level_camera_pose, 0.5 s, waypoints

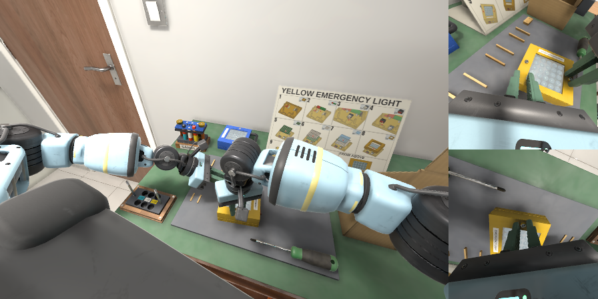R 36 464 267, 0 100 1, -97 0 -23, 15. L 4 463 378, 83 55 4, 5 1 -100, 16. Base. Camera 1416, 0 66 75, 100 0 0
R509616317500600501403500477015 L501616344583555504505501400016 B500500500

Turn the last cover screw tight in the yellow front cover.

R509616317501600500424500565000 L501617344583556504504500400016
